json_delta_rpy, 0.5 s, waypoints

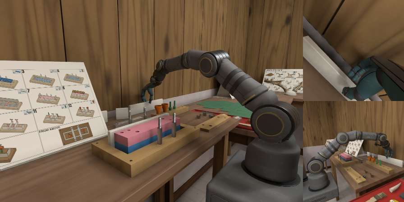R 667 -103 57, 0 0 -100, 100 0 0, 24, tips 13 21 104, 20 57 105, 6 58 105. Base. Camera -6 598 238, 66 -73 -18, -74 -67 -1

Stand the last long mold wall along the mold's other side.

{"arm": {"position": {"x": 0.1, "y": 0.4, "z": -1.4}, "rotation": {"roll": -0.1, "pitch": 0.0, "yaw": 0.0}, "grip": 0.20, "thumb": {"thumb_x": 0.0, "thumb_y": 4.1, "thumb_z": 0.0}, "index": {"index_x": 0.0, "index_y": -4.2, "index_z": 0.0}, "middle": {"middle_x": 0.0, "middle_y": -4.0, "middle_z": 0.0}}, "base": {"forward": 0.0, "left": -0.1, "turn_left": 0.0}}
